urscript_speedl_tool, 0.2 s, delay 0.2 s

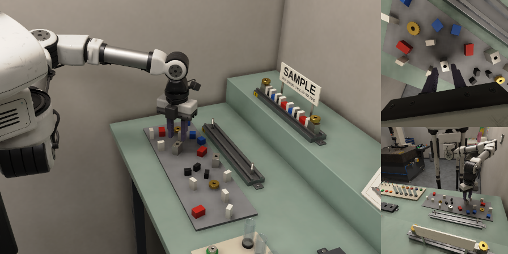R -32 681 1073, 0 100 0, 90 0 -44, 32. Base. Camera 751, 1 52 85, 100 -1 0

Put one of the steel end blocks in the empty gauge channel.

speedl(in_tool([0.000, -0.001, 0.002, 0.00, 0.00, 0.00]), a=5)
rq_move(182)
set_base([0.000, 0.000, 0.00])
